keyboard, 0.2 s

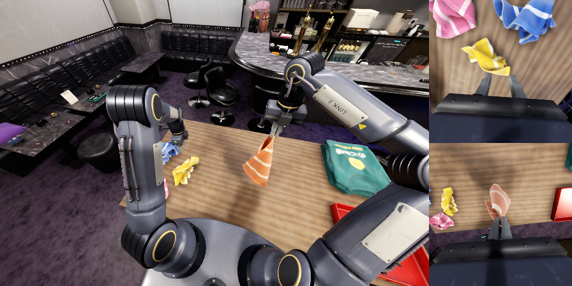R 217 375 360, 0 100 -1, 96 0 -29, 3. L -182 627 503, 0 100 0, 6 0 100, 40. Base. Camera 819, 0 76 65, 100 0 0

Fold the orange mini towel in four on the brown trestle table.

R> a14 f2 w8 q2 z3
